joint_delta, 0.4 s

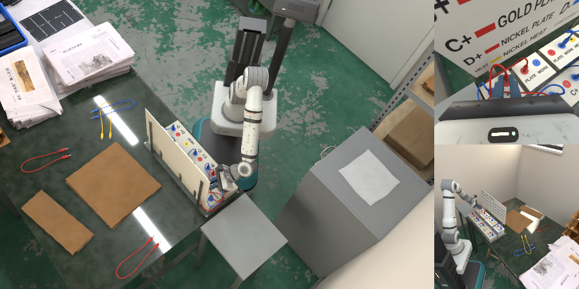R joints -5 23 115 -61 52 124, 564 -112 136, 19 -68 -71, -96 -27 0, 11. Torso joints 369. Base. Camera 1343 -179 1888, -50 4 -87, -9 99 10

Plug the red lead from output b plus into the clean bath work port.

R499513500492494515489 B500500500
